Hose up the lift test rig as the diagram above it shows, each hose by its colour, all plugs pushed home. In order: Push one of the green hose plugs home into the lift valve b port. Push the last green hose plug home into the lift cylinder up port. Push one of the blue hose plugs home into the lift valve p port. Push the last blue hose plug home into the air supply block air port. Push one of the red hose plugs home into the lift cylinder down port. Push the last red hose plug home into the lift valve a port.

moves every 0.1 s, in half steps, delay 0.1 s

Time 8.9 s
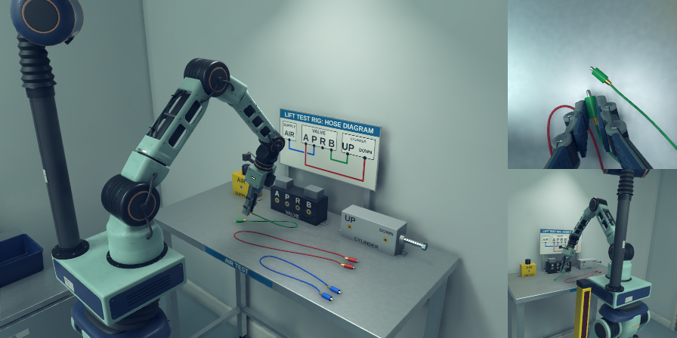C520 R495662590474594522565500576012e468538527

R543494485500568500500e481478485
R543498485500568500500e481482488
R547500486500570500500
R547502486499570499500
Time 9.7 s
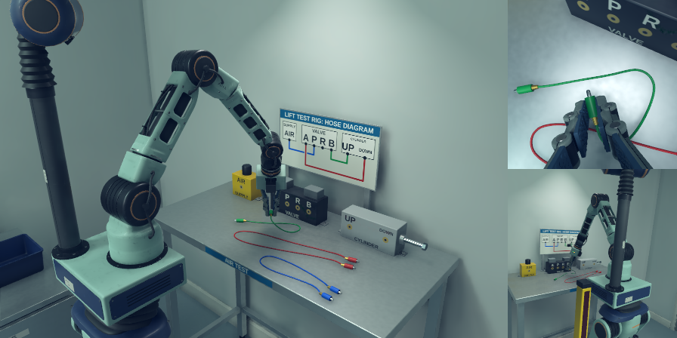C520 R513662585504594534599500489012e461533525

R547512495499570499500
R545514499499568499500
R547516503499556499500
R545518505499542499500e485532552
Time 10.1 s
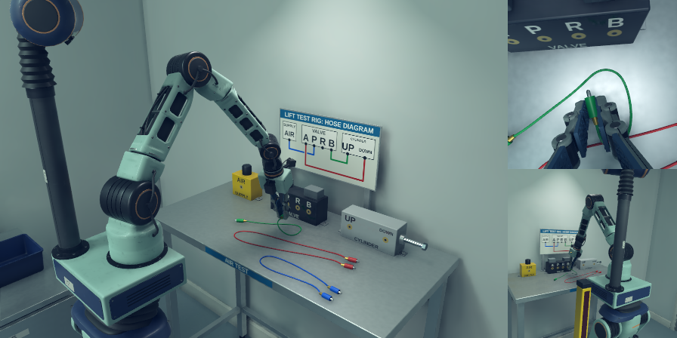C520 R523665584520594528581500442012e457536533

R527512502501524499500e492520532
R507504502e495506510
hold
hold
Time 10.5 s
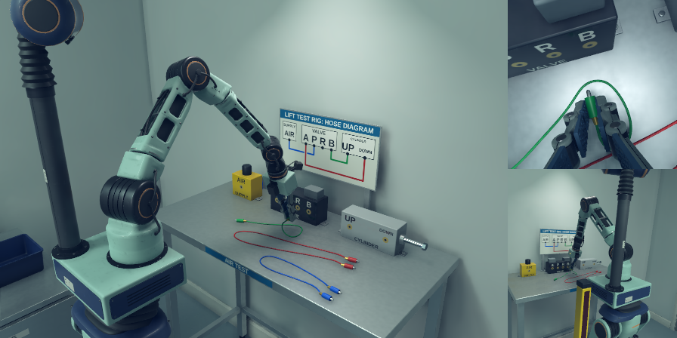C520 R528667585524594525572500430012e455540540

hold
hold
R518498505
R536498510
R546500517499500501500
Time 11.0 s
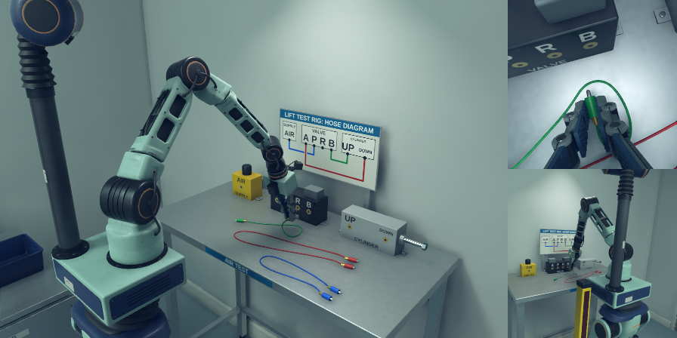C520 R529666585524594525572500431012e455541540

R543500523
R536498524
R528500521
R519498518503500497500
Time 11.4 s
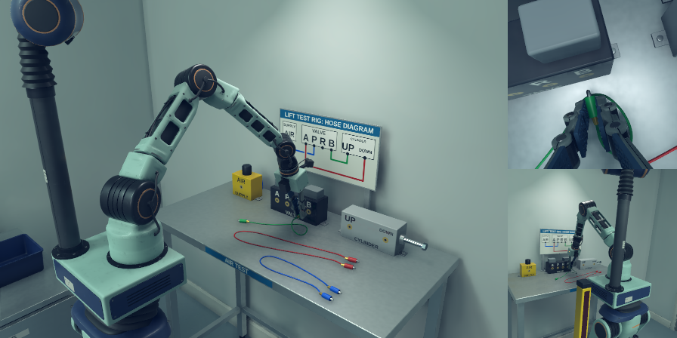C520 R539666591523594524572500431012e460547545

R515498516
R515496516503500497500
R514496517504500496500
R518494522506500495500
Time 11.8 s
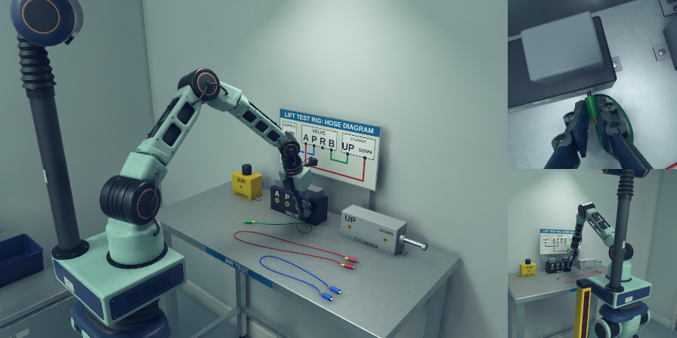C520 R542666593524594524572500430012e461549545

R522494526507500493500
R523492528
R523492528506500492500
R522490526
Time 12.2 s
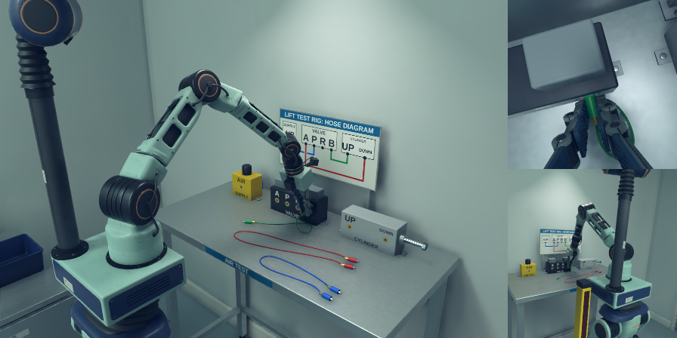C520 R543666594525594525572500430012e462550546

hold
hold
R515494519504500496500
R507496510501500499500
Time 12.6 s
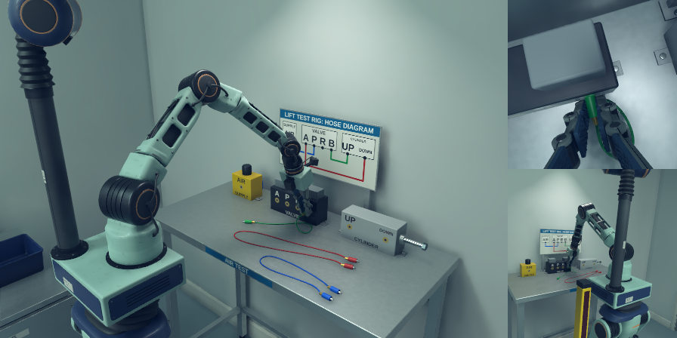C520 R543666594525594525572499430012e461550546

R500498503500500500500
R496500498499500501500
R494500497
hold
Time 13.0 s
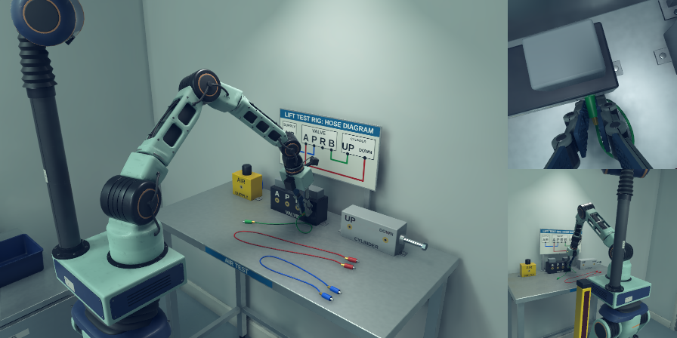C520 R543666594525594524571499430012e461549546

hold
R494502497497498503517
R496502498
hold
hold
